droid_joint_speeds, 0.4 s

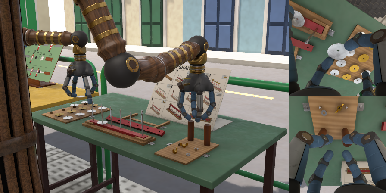R joints 90 24 -89 101 25 -100 -41, 537 -422 113, 0 0 -100, 71 70 0, 39, tips 0 -30 179, 29 0 179, 0 29 179, -29 0 179. L joints 70 49 -125 121 40 -90 47, 413 173 129, -3 2 -100, -95 31 3, 42, tips 0 33 162, 121 0 175, 0 -28 162, -121 0 175. Torso joints 617. Base. Camera -557 -1135 520, 72 65 -24, 67 -74 -2

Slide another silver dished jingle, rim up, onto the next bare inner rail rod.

[0.00, 0.00, 0.00, 0.01, 0.00, 0.00, 0.00, 0.80, 0.000, 0.000, 0.000, 0.000, 0.000, 0.000, 0.000, 0.000, 0.000, 0.000, 0.000, 0.000, -0.63, -0.13, 0.32, 0.02, 0.03, -0.25, -0.08, 0.86, 0.000, 0.000, 0.000, 0.000, 0.000, 0.000, -0.001, 0.004, -0.002, 0.000, 0.000, 0.000, -0.002, 0.000, 0.000, 0.000]
